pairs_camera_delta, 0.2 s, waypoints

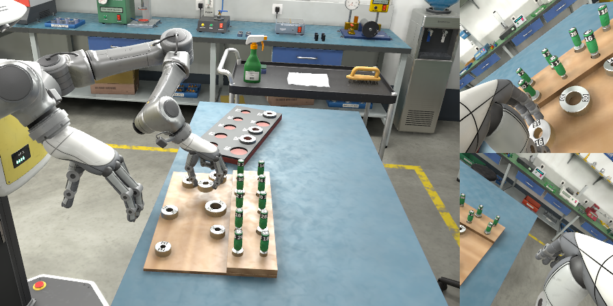R -221 87 761, -4 89 46, 99 10 -12, 104, tips 9 -10 133, 25 112 135, 7 113 135, -11 113 131. L -69 84 1238, 0 89 46, -100 0 1, 38, tips 14 -23 134, 26 -76 135, 7 -78 135, -11 -45 62. Base. Camera 694, 3 -89 -46

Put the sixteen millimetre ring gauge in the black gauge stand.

R: position x=+0 y=-1 z=+1 rotation rx=-0.1 ry=+0.0 rz=+0.1 | L: position x=+8 y=-39 z=+41 rotation rx=+0.2 ry=-3.1 rz=-1.6 grip=-15 thumb thumb_x=+1 thumb_y=-11 thumb_z=-2 index index_x=-1 index_y=+6 index_z=-1 middle middle_x=+0 middle_y=+7 middle_z=-2 ring ring_x=+0 ring_y=+0 ring_z=-1 | base forward=+0 left=+0 turn_left=+0.0
